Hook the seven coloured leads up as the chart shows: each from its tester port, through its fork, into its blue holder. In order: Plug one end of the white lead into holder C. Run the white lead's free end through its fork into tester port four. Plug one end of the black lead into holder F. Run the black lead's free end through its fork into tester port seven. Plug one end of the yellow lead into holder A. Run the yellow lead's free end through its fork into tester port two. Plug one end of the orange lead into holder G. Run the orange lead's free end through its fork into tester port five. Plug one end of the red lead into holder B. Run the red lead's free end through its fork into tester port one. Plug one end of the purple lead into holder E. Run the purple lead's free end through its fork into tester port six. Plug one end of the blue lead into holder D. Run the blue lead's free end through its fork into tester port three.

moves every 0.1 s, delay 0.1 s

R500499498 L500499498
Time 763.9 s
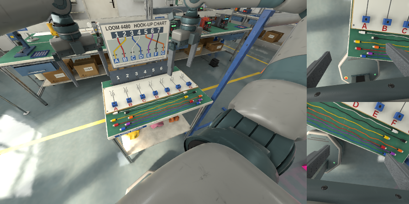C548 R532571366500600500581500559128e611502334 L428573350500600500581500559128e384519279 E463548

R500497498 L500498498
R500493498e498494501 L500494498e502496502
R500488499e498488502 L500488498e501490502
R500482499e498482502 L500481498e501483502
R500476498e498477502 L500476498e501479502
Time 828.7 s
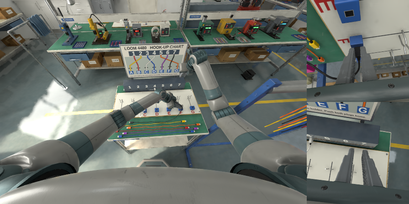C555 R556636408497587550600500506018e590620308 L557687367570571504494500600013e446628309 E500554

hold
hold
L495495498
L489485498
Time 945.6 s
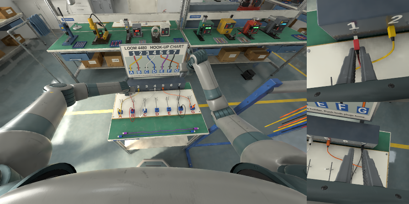C555 R556635408498587550600500505019e590620308 L443690410497587549600500506011e391591324 E500554

L500498506
L500498507
L500498507
L500498508
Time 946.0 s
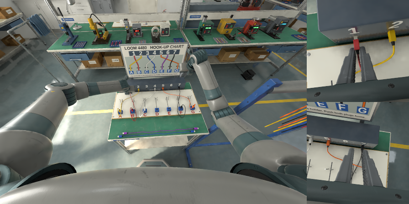C555 R556635408498587550600500505019e590620308 L443690413497587549600500506011e393591325 E500554

L499498510501500500500
L499498511e510498505
hold
L499498509
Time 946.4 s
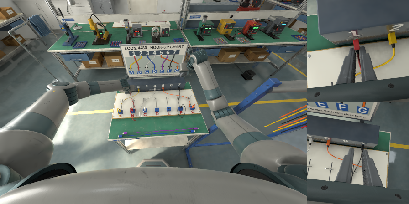C554 R556636409498587550600500505019e590620309 L443690415498587549600500506011e395590326 E500554

hold
hold
L500498501
L500499498
L500499497
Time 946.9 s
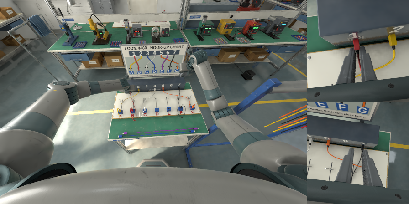C555 R556636409498587550600500505019e590620308 L443690415497587549600500506011e395590326 E500554

hold
hold
hold
hold
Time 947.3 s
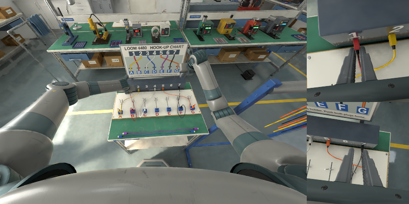C555 R556636408498587550600500505019e590620308 L443690414497587550600500506011e394591325 E500554

L501498497500500500510
L501498497500500500508
L500497497
L500488496
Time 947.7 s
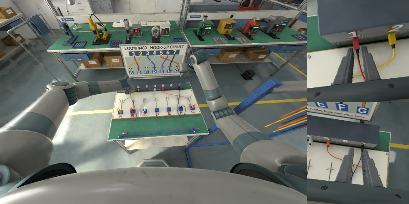C555 R556636408498587550600500505019e590620308 L443690414497587550600500506019e394590325 E500554

R500499500 L501477492
L506464487500502500500
L513457480500504500500e483477500
L528457474501507499500e488479502
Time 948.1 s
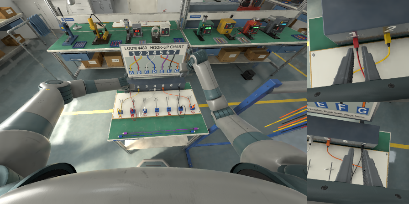C555 R556636408498587550600500505019e590620308 L444682411498587550600500505019e390587324 E500554

L542464467502511499500e494484503
L553470464502514499500
L557474463502515498500
L559476463502516498500
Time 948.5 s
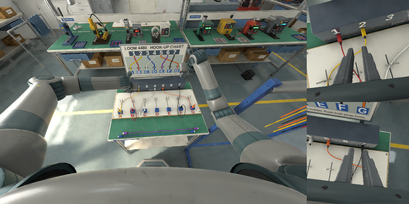C555 R556636409497587550600500505019e590620308 L461668399507585552599498489019e386581325 E500554

L560480461502517498500e512496508
L561484461502518498500
L562488460502519497500
L563493460502520497500
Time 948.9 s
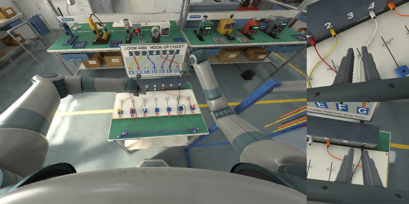C555 R556636409498587550600500505019e590620308 L479663387518584551596497472019e389580327 E500554

L564496460502522497500e523506509
L563499460503522497500e526507509
L563501460503523497500e528508509
L563502459503523497500e530509509
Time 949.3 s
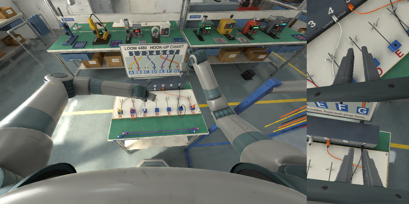C555 R556636409498587550600500505019e589620308 L503662372535581546584495445019e399583330 E500554

L563502460503523497500e532508509
L563502460503523497500e535507509
L563502460503523497500e537506509
L563501460503523497500e540505509
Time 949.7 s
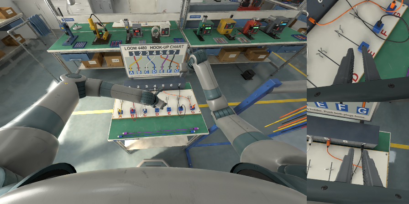C555 R556636409498587550600500505019e589620308 L525663358550578538565495424019e411586333 E500554

L563502460503522497500e542504508
L563502460503522496500e545502507
L562505460503522496500
L560511461503522497500
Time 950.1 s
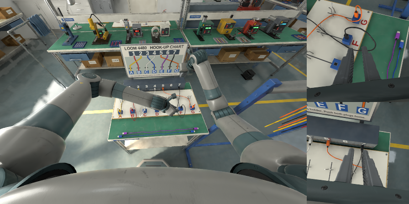C555 R556636409498587550600500505019e589620308 L547665344561575526543496410019e426587336 E500554

L558518462503521497500
L554528464502519498500
L550535466502517498500e551516492
L544539469502515498500e550516490
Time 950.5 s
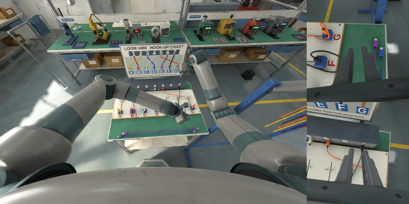C555 R556636409497587550600500505019e589620308 L566674332567573512520498402019e443592334 E500554

L539539473502513498500e546515488
L530532479502510498500
L521523485501508499500
L511512490
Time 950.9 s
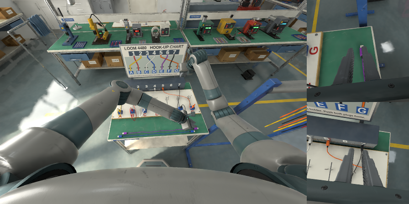C555 R556636409497587550600500505019e589620308 L577685325570571505508499400019e455596331 E500554

hold
hold
hold
hold
L499499499
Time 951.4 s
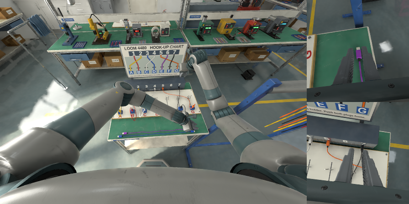C555 R556636409497587550600500505019e589620308 L579687323570571503505499400019e459596330 E500554

R498499498 L498499499
L497500499
hold
R498498499
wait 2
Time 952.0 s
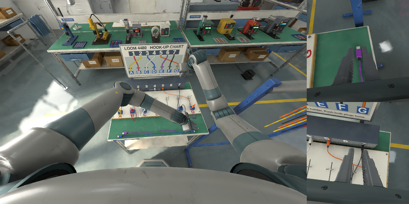C555 R556636409497587550600500505019e589620308 L579687323570571503505499400019e459597330 E500554

hold
L503504499501501499500
L506509500501502499500
L507514500501502499500
L506516500
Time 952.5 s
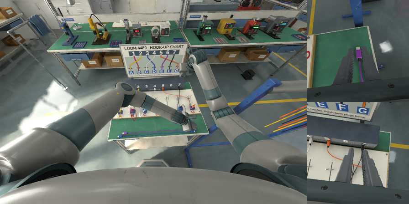C555 R556636409497587550600500505019e589620309 L580689323571571502503500400019e460597329 E500554

L504515498
L502513499
L501508499
hold
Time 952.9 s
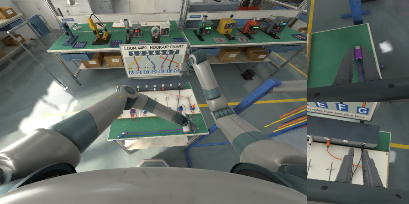C555 R556636409497587550600500505019e589620309 L582695323571571502503500400019e463601326 E500554

hold
hold
hold
L499499499500500500481
hold
